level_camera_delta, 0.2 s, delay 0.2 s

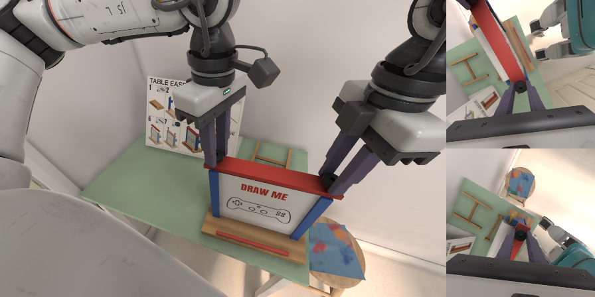R 207 267 187, 0 100 -1, 3 -1 -100, 31. L -14 267 252, 0 100 -1, -58 -1 -82, 30. Base. Camera 543, 0 70 71, 100 0 0

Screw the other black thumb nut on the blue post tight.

R500501501500594499515 L500500501501603500490 B500500500
